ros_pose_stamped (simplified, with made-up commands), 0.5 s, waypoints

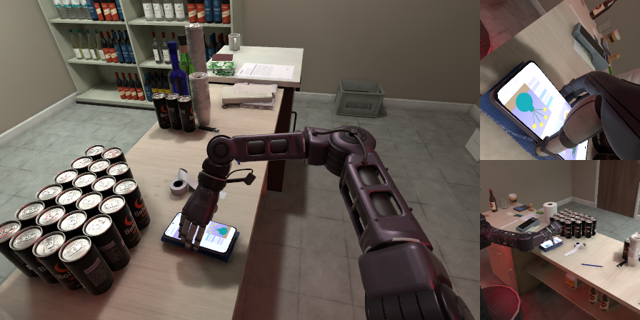R 424 -344 35, 21 0 -98, 11 99 2, 70, tips 13 -1 105, 18 81 106, 3 82 106, -10 77 103, -23 77 91. Camera 247 -12 536, 19 -76 -62, -97 -22 -2
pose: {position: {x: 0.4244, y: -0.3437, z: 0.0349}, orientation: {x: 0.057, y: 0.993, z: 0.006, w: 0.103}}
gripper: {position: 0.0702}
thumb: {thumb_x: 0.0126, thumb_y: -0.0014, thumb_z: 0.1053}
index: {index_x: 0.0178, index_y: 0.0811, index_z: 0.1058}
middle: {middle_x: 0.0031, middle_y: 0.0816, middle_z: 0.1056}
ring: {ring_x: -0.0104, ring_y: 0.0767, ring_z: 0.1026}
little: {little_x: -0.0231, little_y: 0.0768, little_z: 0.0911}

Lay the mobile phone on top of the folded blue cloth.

pose: {position: {x: 0.4239, y: -0.3436, z: 0.0214}, orientation: {x: 0.058, y: 0.993, z: 0.006, w: 0.104}}
gripper: {position: 0.0555}
thumb: {thumb_x: 0.0132, thumb_y: 0.0216, thumb_z: 0.1059}
index: {index_x: 0.0171, index_y: 0.0694, index_z: 0.1072}
middle: {middle_x: 0.0031, middle_y: 0.0754, middle_z: 0.1056}
ring: {ring_x: -0.0104, ring_y: 0.0782, ring_z: 0.1026}
little: {little_x: -0.0232, little_y: 0.0786, little_z: 0.0901}
